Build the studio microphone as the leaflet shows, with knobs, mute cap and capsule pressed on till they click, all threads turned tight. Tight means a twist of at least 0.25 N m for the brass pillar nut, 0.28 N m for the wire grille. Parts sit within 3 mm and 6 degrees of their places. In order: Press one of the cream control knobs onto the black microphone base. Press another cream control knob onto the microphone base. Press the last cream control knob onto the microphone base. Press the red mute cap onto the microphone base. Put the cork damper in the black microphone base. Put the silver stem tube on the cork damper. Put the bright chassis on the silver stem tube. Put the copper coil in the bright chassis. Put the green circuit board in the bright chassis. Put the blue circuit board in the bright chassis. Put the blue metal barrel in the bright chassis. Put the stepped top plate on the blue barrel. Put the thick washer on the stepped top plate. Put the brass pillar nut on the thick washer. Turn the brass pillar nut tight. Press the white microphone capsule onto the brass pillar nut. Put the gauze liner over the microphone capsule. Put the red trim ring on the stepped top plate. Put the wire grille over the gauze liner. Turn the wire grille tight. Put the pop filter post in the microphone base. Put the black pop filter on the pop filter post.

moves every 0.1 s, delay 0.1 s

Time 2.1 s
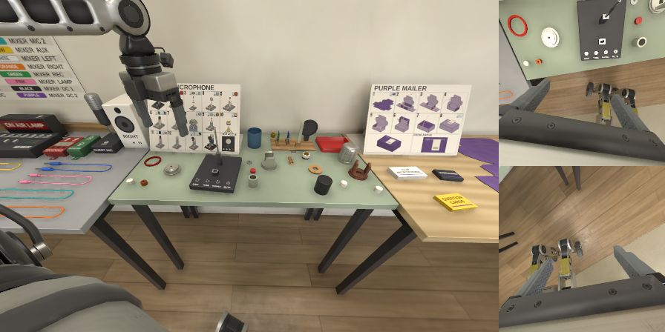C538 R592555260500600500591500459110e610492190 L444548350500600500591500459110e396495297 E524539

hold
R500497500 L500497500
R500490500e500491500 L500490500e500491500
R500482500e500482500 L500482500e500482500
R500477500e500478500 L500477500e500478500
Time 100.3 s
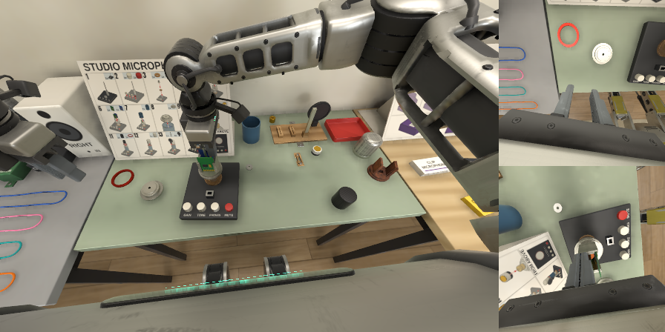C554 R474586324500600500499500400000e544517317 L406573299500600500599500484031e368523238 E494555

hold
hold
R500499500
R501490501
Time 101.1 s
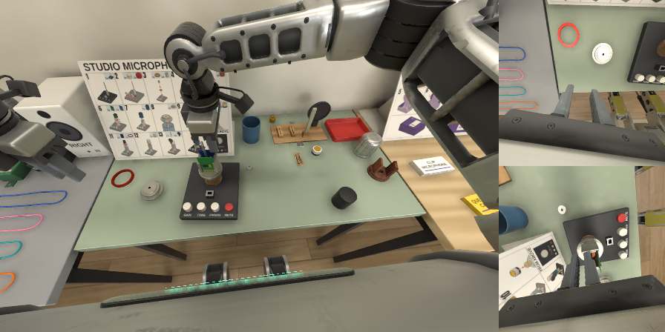C554 R475581325500600501501501400010e548515317 L406573299500600500599500484031e368523238 E494555

R542515528500484500500
R538518534500484500500
R532518540500485499540
R522517545500484499540
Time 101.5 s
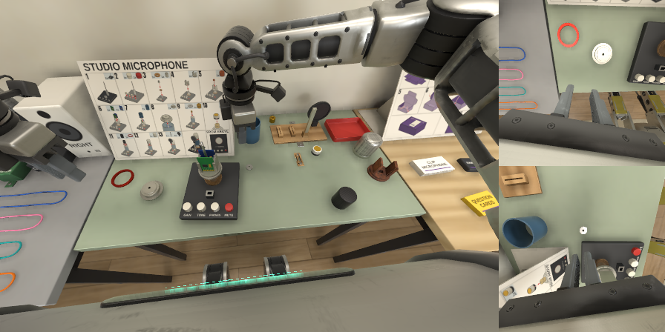C554 R494586339499600501526501403010e563518317 L406573299500600500599500484031e368523238 E494555

R513515549500484500540
R504513550500484500540
R498510547501485500535
R495507537501488500500
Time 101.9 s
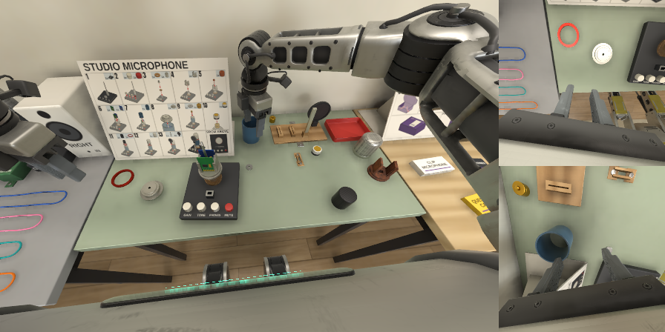C554 R501592357500600499545500411070e559525318 L406573299500600500599500484031e368523238 E494555

R496504526501492500500
R497501514501496500500
hold
R499500500
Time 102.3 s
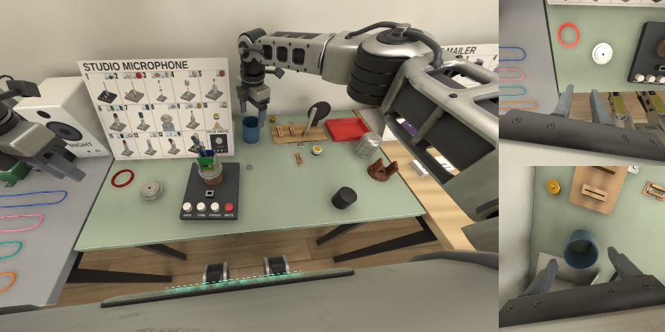C554 R500595371500600500559500419090e548529318 L406573299500600500599500484031e368523238 E494555

hold
R499501500500500500500
R499506500
R499513499
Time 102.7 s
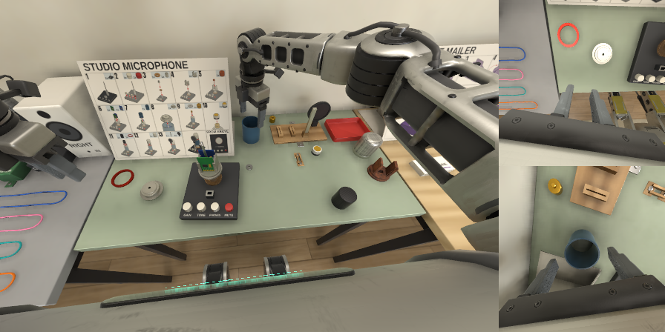C554 R500595371500600500559500419090e547529318 L406573299500600500599500484031e368523238 E494555

R500517499
R500517500
R500516500
R500513500
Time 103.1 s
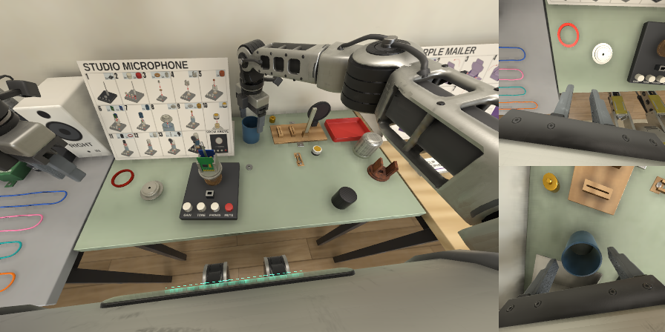C554 R500601371500600500559500419090e546533318 L406573299500600500599500484031e368523238 E494555

R500508500
hold
hold
R500499500500500500460
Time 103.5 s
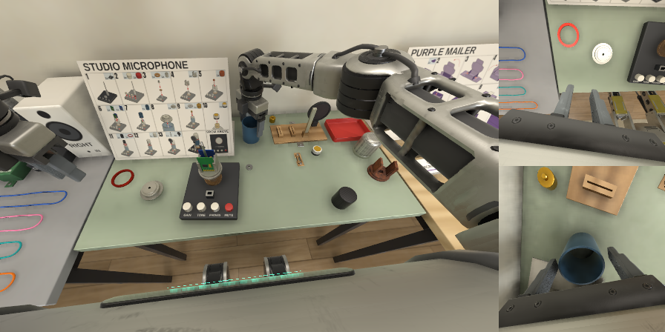C554 R500605371500600500559500419090e546535317 L406573299500600500599500484031e368523238 E494555

R500499500500500500460
R500500500500500500460
R500500500500500500490
R500500500500500500490
R500500500500500500490
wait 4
R500488497500498500500
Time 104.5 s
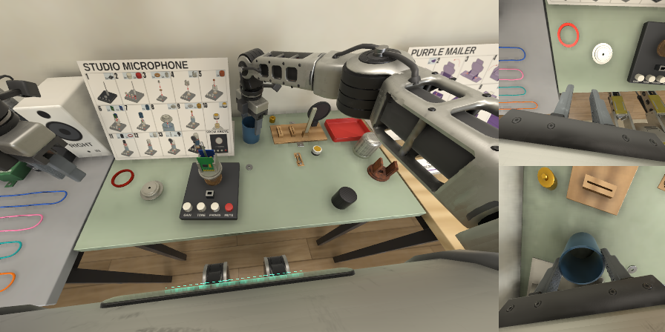C554 R500605371500600500559500419067e546535318 L406573299500600500599500484031e368523238 E494555

R500474492500496500500
R501459486500494500500
R501450480500491500500e523467501
R501445477500490500500e522466499
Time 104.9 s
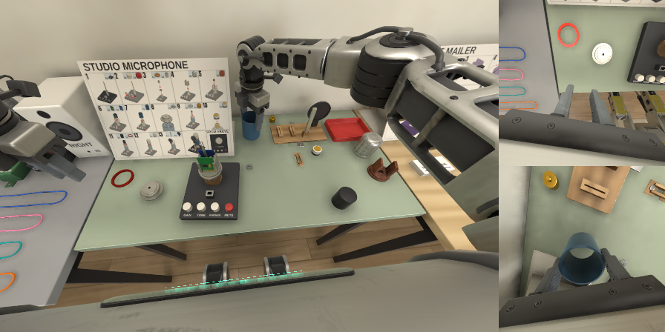C554 R500595368500600500563500422067e551528318 L406573299500600500599500484031e368523237 E494555

R501445476499490500500e518469497
R501444477499489500500e514469495
R500445476499489500500
R497447472499488500500
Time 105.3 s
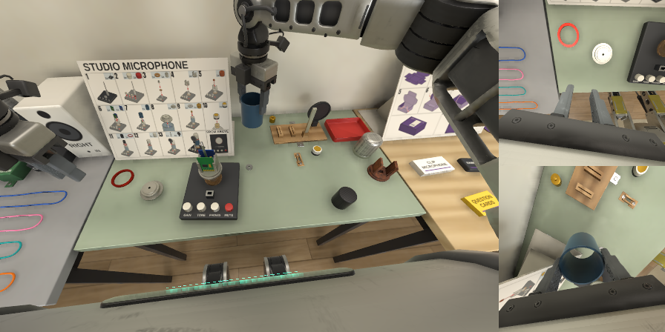C554 R500571358500600501575501433067e560514317 L406573299500600500599500484031e368523238 E494555

R494451468500486500500
R485465461500482500500
R476481455499479500500
R466495455499477500500
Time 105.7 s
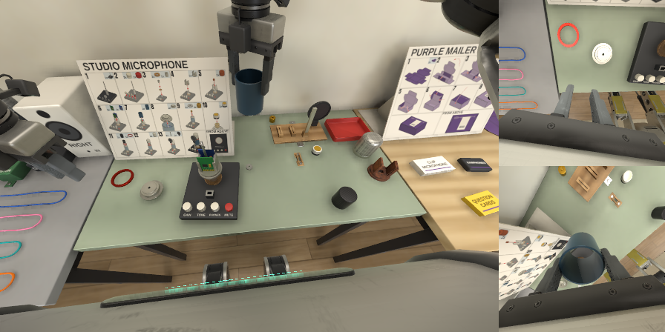C554 R497551344500600501587501451067e563504314 L406573299500600500599500484031e368523238 E494555

R458503460500476500500
R454508467500477500500
R455510473500480500500e460500499
R466511482499485500500
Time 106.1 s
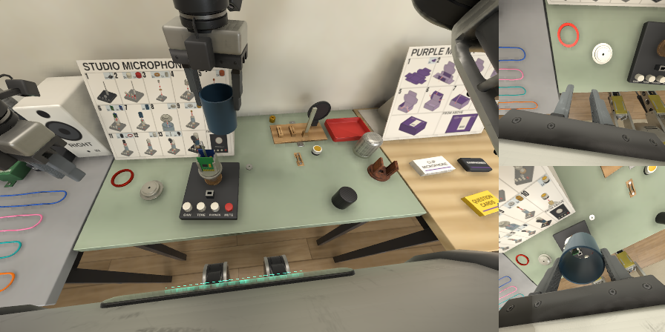C554 R480552326500600501599500484067e551503315 L406573299500600500599500484031e368523238 E494555

R480511490500491500500
R492507496500496501500
R498502499
hold
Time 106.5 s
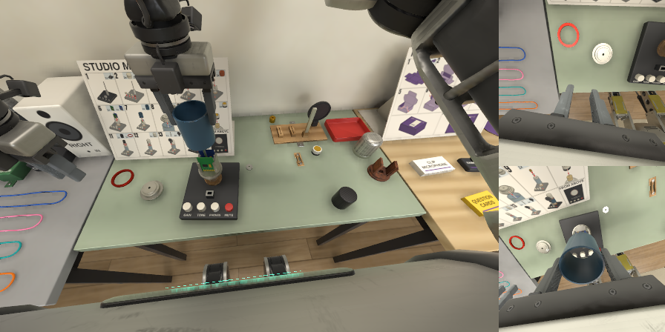C554 R470556321500600500600500499067e542504314 L406573299500600500599500484031e368523238 E494555

hold
R500510501
R501520501
R500525500
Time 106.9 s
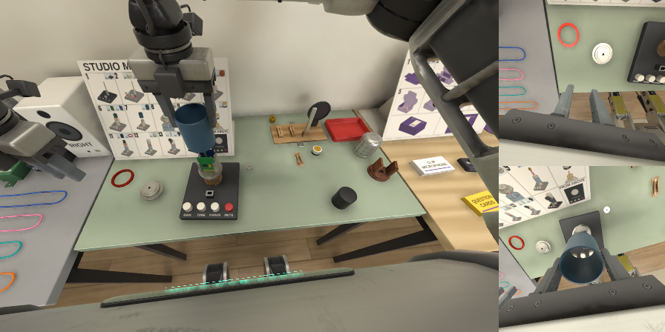C554 R470558321500600500600500500067e542505314 L406573299500600500599500484031e368523238 E494555

R500523500
R500514500
R500504500
R500500500
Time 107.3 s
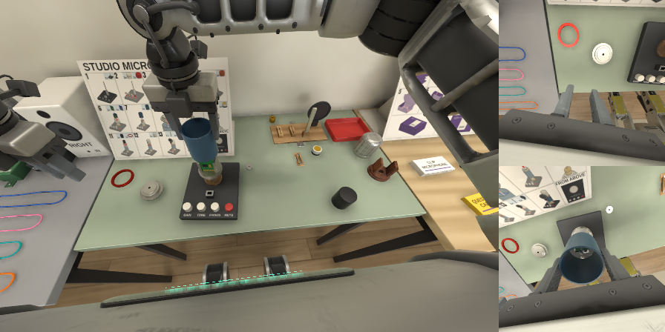C554 R470567321500600500600500500067e542510316 L406573299500600500599500484031e368523238 E494555

hold
R500501500
R500505500
R500510500
R500511500
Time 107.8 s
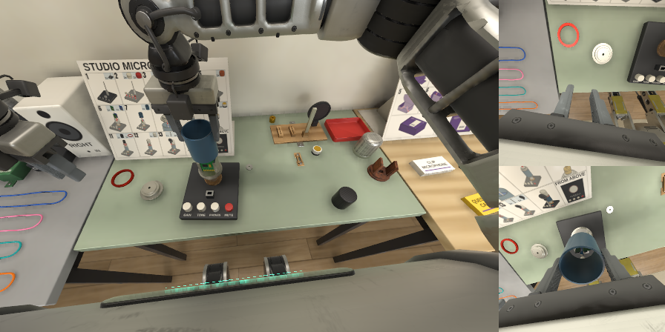C554 R470568321500600500600500500067e542510316 L406573299500600500599500484031e368523238 E494555

R500510500
R500509500
R500508500
hold
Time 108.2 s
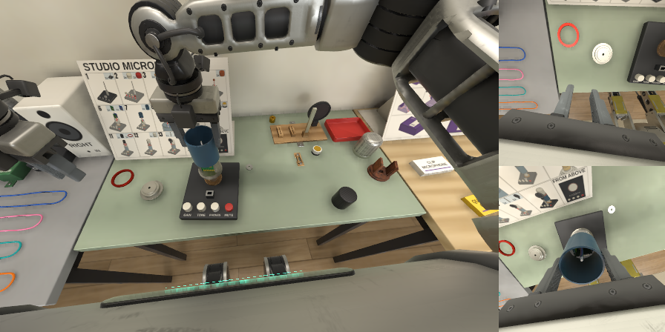C554 R470573321500600500600500500067e542513316 L406573299500600500599500484031e368523238 E494555

hold
hold
hold
R500508500
R500517500
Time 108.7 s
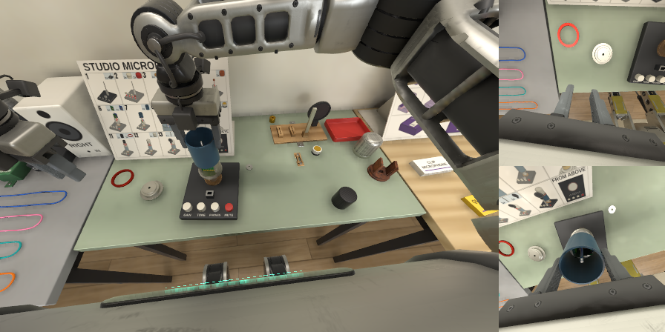C554 R470574321500600500600500500067e542513316 L406573299500600500599500484031e368523238 E494555

R500522499
R500522500
R500518500
R500512500
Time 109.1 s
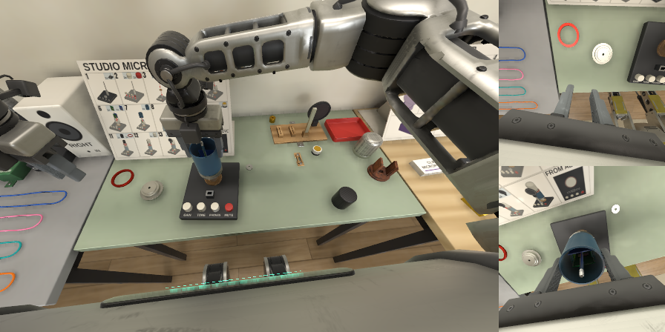C554 R470584321500600500600500500067e541518317 L406573299500600500599500484031e368523238 E494555

R500505500
R500501500
hold
hold
R500501500500500500510
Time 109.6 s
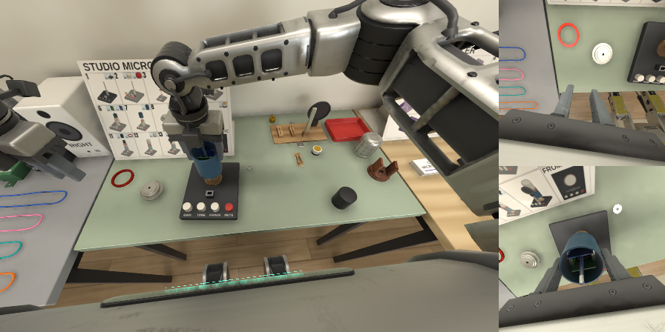C554 R470586321500600500600500500067e541519317 L406573299500600500599500484031e368523238 E494555

R500501500500500500509
hold
hold
R500493500 L499500506500499500500
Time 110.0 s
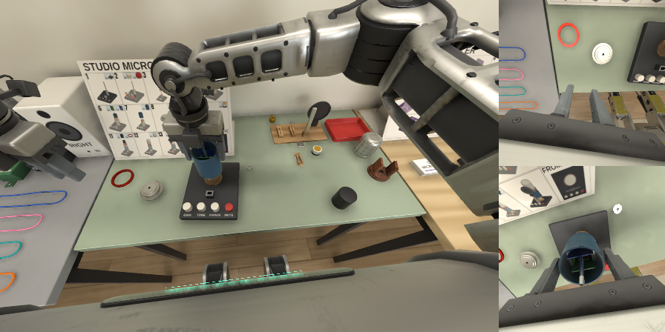C554 R470586321500600500600500500076e541520317 L406573299500600500599500484031e368523238 E494555

R500482500 L497501516500497500500
R500472500 L498502529500494500500e504490525
R500466500 L501504540500491500500e507487536
R509463500500499500500 L510513537500490500500e509490537
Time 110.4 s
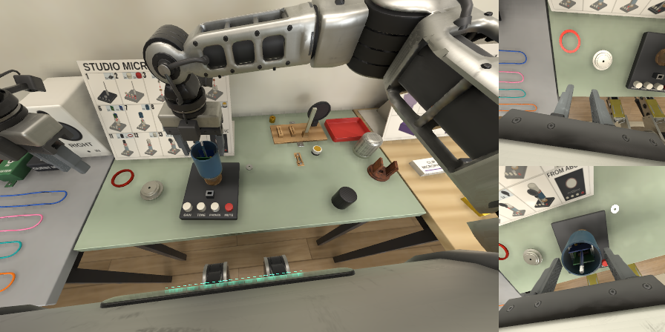C554 R470581321500600500600500500076e542516317 L405573304500600500599500487031e369521244 E494555

R525463500500497500500 L521529521500492500500
R541472498500495500500 L526540506501493500540
R552486497500494500500 L524546497501494500540
R558496498500494499500e557496494 L521548494500495500539
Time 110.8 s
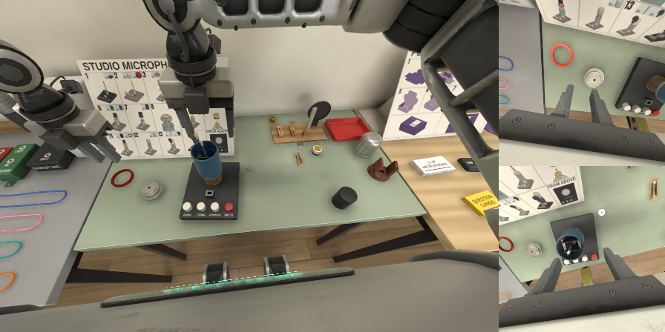C554 R480564321499600500600501504076e552508316 L412584316500600500600500502036e372520257 E494555

R561500498499494499500 L519547493500496500500
R561501497499494499500 L516540493501496499500
R561501497500494500500 L512529495501497499500
R561501497500494500500 L507517497
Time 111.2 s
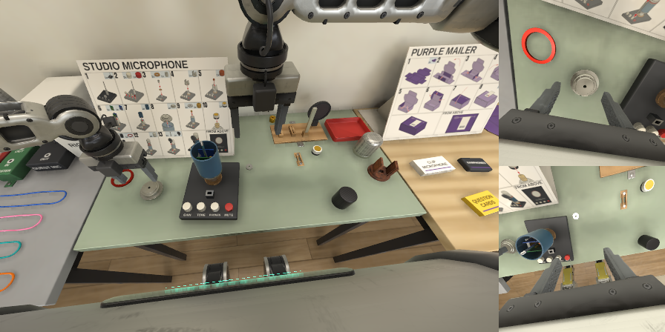C554 R506563320500600500599500513076e578509312 L420604313500600500600500509075e374525263 E494555

R561501498499494499500e554506469 L503507499
R560503498499494499500
R560506497500494499500 L500500500500500500500
R561509497500495499500
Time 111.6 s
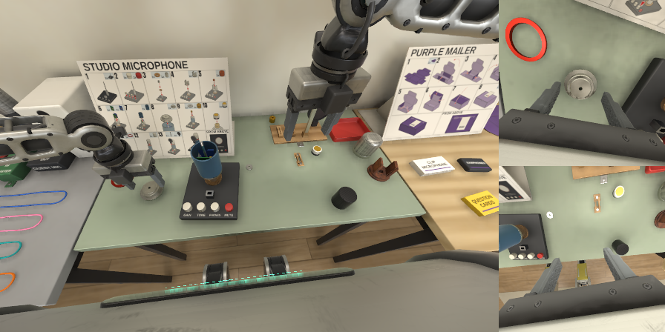C554 R532563318499600500598501522076e602512299 L422609313500600500599500510075e375527265 E494555

R560512498500495499500
R558515498500494499500
R556516498499494499500
R549514498499495499500
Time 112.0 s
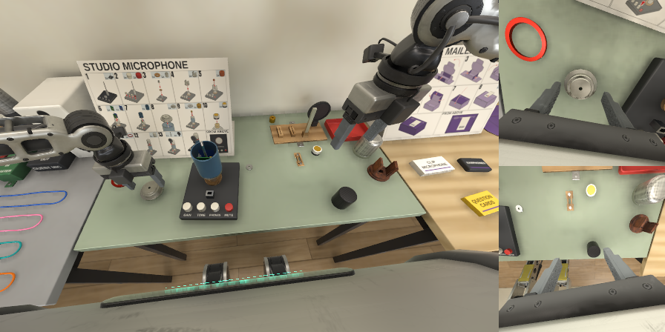C554 R558568317499600501595500530076e619520278 L422609313500600500599500510075e375527265 E494555

R537510498500497500500
R523506499500498500500
R509503500
R502501500500500499500
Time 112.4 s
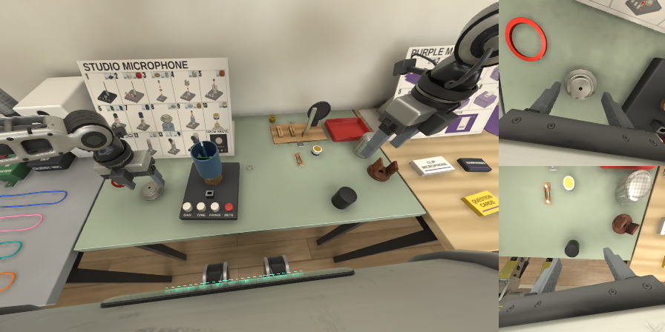C554 R574573316499600500593501536076e624524265 L422609313500600500599500510075e375527265 E494555

hold
hold
L499506500
L498513499
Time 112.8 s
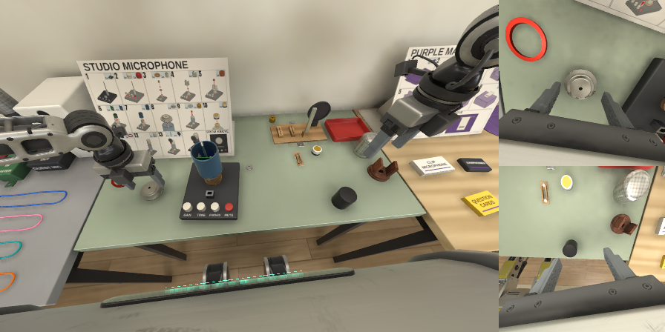C554 R575573316500600500593500536076e625524264 L422609313500600500599500510075e375527265 E494555

L499515499
L500513499e503500506
L500508500e502498504
Le501502501
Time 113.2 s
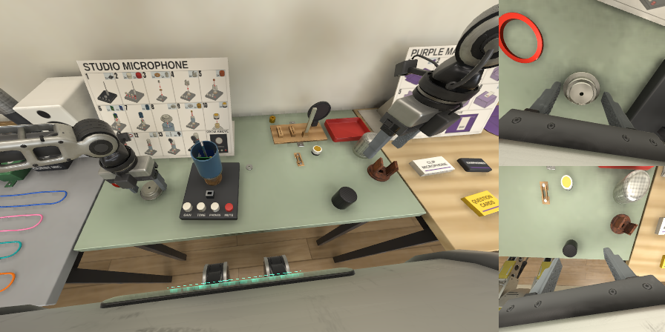C554 R575573316500600500593500536076e625524264 L422615312500600500600500510075e376528266 E494555

hold
L499500500500500500460
L500499500500500500460
L500500500500499500460
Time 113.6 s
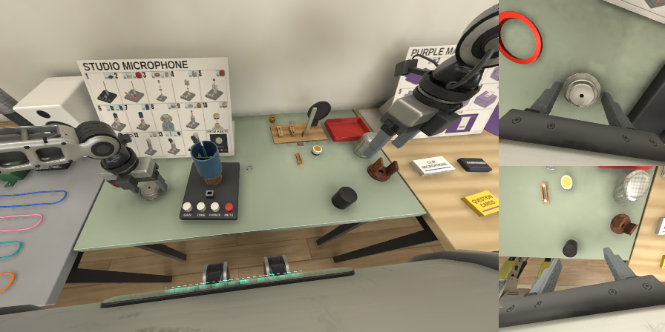C554 R575573316500600500593500536076e624524264 L422615312500600500599500510070e376529266 E494555

L500500500500500500490
L500500500500500500490
L500500500500500500490
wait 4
L503486501
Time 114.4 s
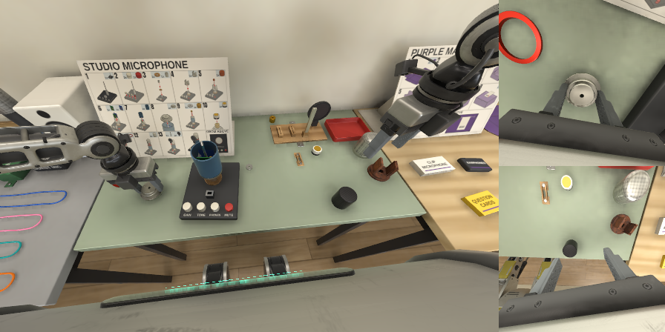C554 R575573316500600500593500536076e624524264 L422615312500600500599500510051e376529266 E494555

L506471502
R500500500 L511457502500501500500
L515447502e502480502
L517442503500501500500e505477506
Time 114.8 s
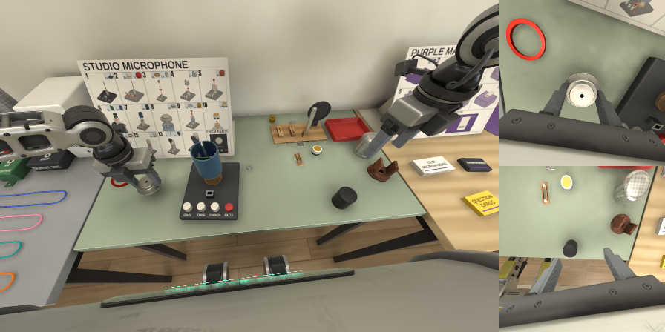C554 R575573316500600500593500536076e625524264 L425604313500600500600500510051e376525265 E494555

L518441503500502500500e505479506
L518442503e507477507
L520443504500501500500
L528448506500502500500
